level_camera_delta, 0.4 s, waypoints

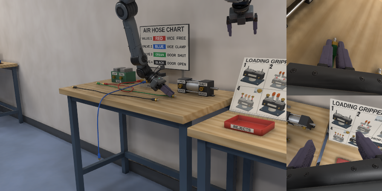R 444 24 1332, 28 75 61, 93 -6 -35, 94. L 143 359 1602, 71 60 -36, -45 0 -89, 14. Base. Camera 1230, -1 22 98, 100 4 0

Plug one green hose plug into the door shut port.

R500500500500499500500 L490450500500491500486 B500500500
